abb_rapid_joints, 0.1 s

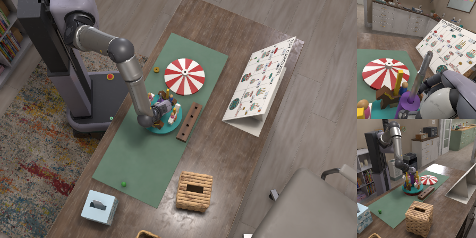R joints 135 32 -44 98 -114 69 75, 377 -370 187, -14 50 -85, 96 27 0, 17, tips 14 18 105, 13 57 105, 6 38 53, -8 36 47. Torso joints 818. Base. Camera 345 -1005 1671, 6 35 -93, 100 -8 4
MoveAbsJ [135.2,32.2,-44.2,97.5,-114.3,68.7,74.5], vmax, fine, tool0;
g_MoveTo 16.5;
Set_thumb [13.6,18.1,104.5];
Set_index [13.2,56.7,105.3];
Set_middle [5.6,37.8,52.8];
Set_ring [-8.3,35.9,46.7];
Set_torso [817.7];
Set_base [0.0,0.0,0.0];

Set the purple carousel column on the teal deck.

g_MoveTo 1.8;
Set_thumb [14.6,26.1,103.5];
Set_index [13.2,49.7,104.3];
Set_ring [-8.2,35.9,46.6];
Set_base [0.1,0.2,0.0];
